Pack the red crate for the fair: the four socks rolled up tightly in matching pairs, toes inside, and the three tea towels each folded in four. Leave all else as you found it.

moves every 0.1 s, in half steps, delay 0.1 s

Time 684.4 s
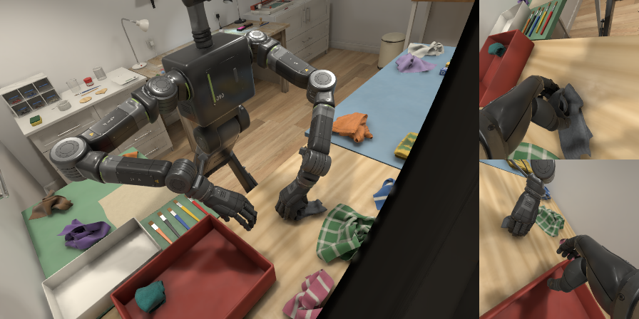C540 R466664374507600499598493479060t515510625i521585626m504584626r487585622l472587610e363603392 L511701408517598502598483509062t515488625i521412626m504409625r488412622l472410609e547622475

L496498502499502495500t500494499i500507499m500506500r500506500l500506500
L496498502499502495500t500493499i500508500m500507500r500507500l500507500
L495498501500500496500t500493499i500508500m500507500r500508500l500507500
L495496501500500496500t500493499i500507500m500507500r500507500l500506500
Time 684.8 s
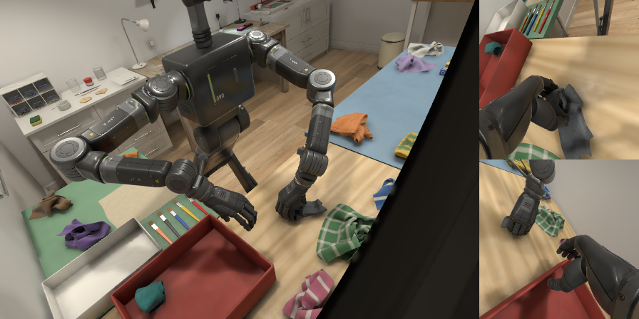C540 R466664374507600499598493479060t515510625i521585626m504584625r487585622l472587610e363603392 L510701408521598502597479508049t516481624i521419625m504416625r488418622l472417609e547621474

L496496500501500494500t500493499i500506499m500506500r500506500l500506500
L497496501500500493500t500496500m500505500r500506500l500505500
L496498502500500493500t500496500i500505500m500505500r499505500l500505500
L495498504500500493500t500499500r499505500l500504500e495486490
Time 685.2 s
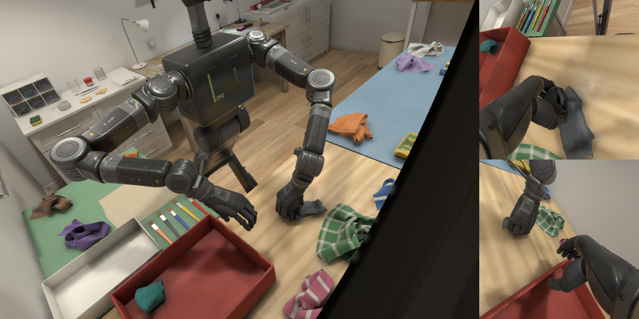C540 R466664374507600499598493479060t515510625i521585626m504584626r487585622l472587610e363603392 L509701408525597502596475508033t516474623i521427625m504424625r488426622l472425609e546620473

L493498503500500496500t500495499i500505500m500504500r500504500l500504500
Lm500504500r500504500l500504500
Lt500494499i500505499m500504499r500503500l500504500
L499500502500500504500t500495499i500504499m500504499r500503500
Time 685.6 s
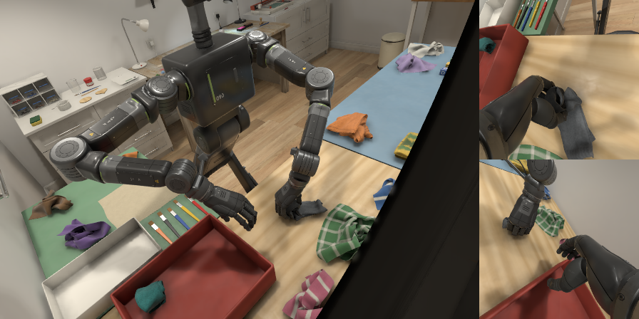C540 R466664374507600499598493479060t515510625i521585626m504584625r487585622l472587610e363603392 L509701408528596503596472508025t516470623i521431625m504429625r487432622l472430609e545618472

Lt500497500r500503500l500503500
Lt500500501i500501500m500501500
Lt500502501m500500501r500502500
Lt500503501i500500501m500500501l500502500
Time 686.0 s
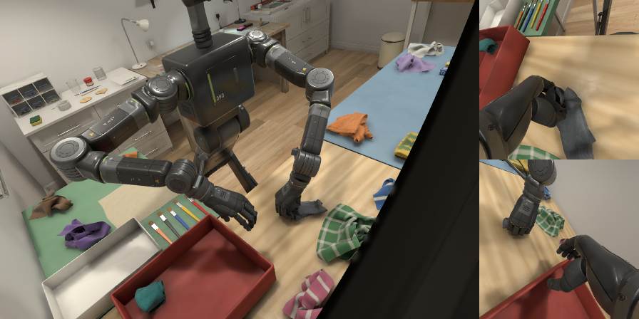C540 R466664374507600499598493479060t515510625i521585626m504584626r487585622l472587610e363603392 L508701408526596503596474508021t516469624i521434625m504432625r487436622l472434609e545619472

Lm500501501r500502500
L501496503499500502500t500502500r500501500l500501500
L503496502500500504500t500505500i500497500m500498500r500496500l500496500
L505494503500500504500t500507500i500495500m500496500r500491500l500491500
L505492503500500504500t500511501i500491500m500491500r500487500l500488500
L503490502500500504500t500505500i500496500m500496500r500493500l500493500
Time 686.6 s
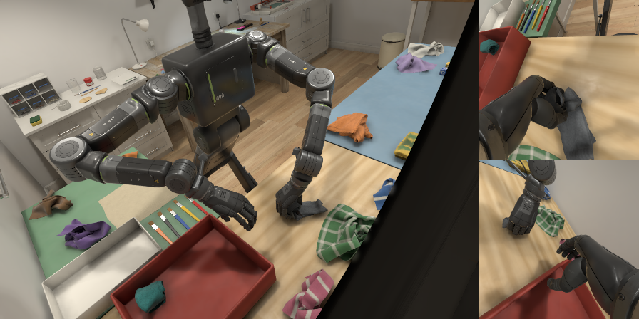C540 R466664374507600499598493479060t515510625i521585626m504584626r487585622l472587610e363603392 L509701408524597503597476508028t515474624i521431625m504431625r487433622l472431610e546619473

L501488503500500504500t500508500i500493500m500493500r500492500l500492500
L501484503499500506500t500503500i500497500m500497500r500497500l500496500
L503480502498500508500t500508500i500492500m500492500r500492500l501493500
L503472502499500509500t500503500i500497500m500497500r500497500l501497500
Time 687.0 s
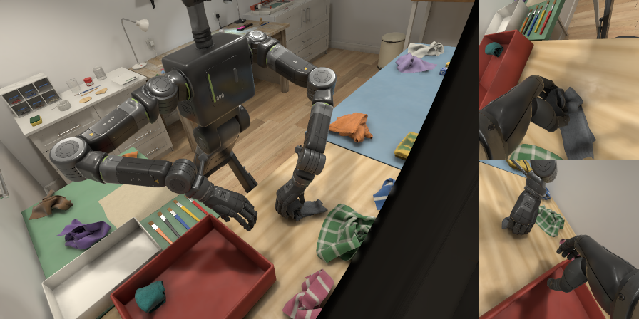C540 R466664374507600499598493479060t515510625i521585626m504584625r487585622l472587610e363603392 L509698408521598502597479508045t515483624i521423625m504423625r487423622l472421610e547619474

L501460503499500509500t500508500i500493500m500493500r500492500l500493500
L503448502499500509500
L505438503499498509500e520472510
L510436511499492509500e527470516
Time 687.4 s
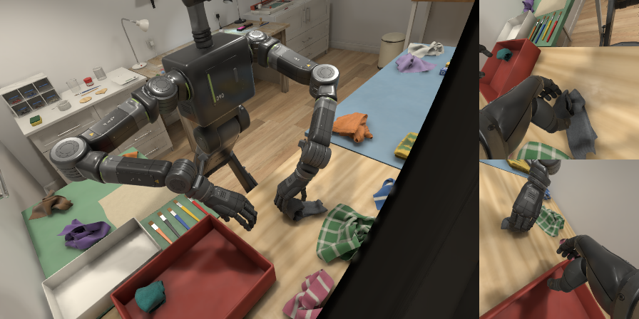C540 R466664374507600499598493479060t515510625i521585626m504584625r487585622l472587610e363603392 L509691408514599501599486508058t515490624i521416625m504416625r487415622l472413610e550617476

L518442520498482508500e540470534
L530452535498476508500e551474554
L543456552499472506500e558474570
R507498509498498499500t500497500i500503500m500503500r500503500l500503500 L556460566499472506500e561476588
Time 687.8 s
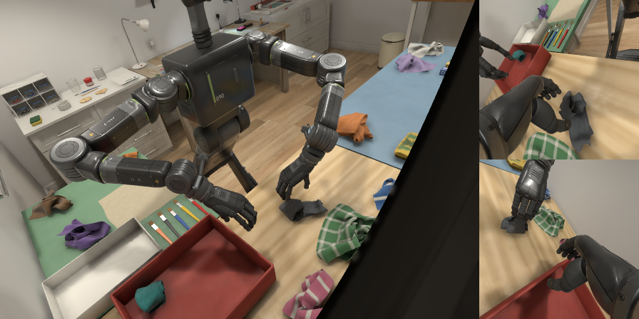C540 R466664374507600499598493479060t515510625i521585626m504584626r487585622l472587610e363603392 L513679412508600501598492520062t515492624i521415625m504415625r487414622l472412610e559611483

R515500518498496499500 L564466576499472506500e559480601
R526502530500492500500t500494500i500505500m501506500r500505500l500504499 L568470581499472506500e552482608
R540504538501490498500r500504500l500503499 L569472583499472506500e543482615
R548506545499488497500t500494500i500505500m500505500r500505500l500506498 L564478583499472506500e532484613
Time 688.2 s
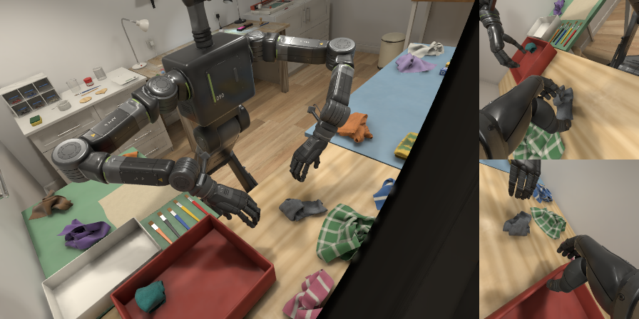C540 R469665377507600499598493482066t515507625i521588626m504587626r487588622l472589609e365604390 L526671427504600501592496540062t515492624i521415625m504415625r487414622l472412610e571606505

R551510547499486497500m500504500r500504500 L560482578499472506500e522490611
R553512548499484497500t500494500i500506500m500505500r500506500l500505498 L553484574497470505500e513490603
R554514549499486497500m500504500 L548486571498470503500e506488606
R553516548499486497500t500494500i500506500m500506500r500506500l500504498 L546488572498468503500e498488604
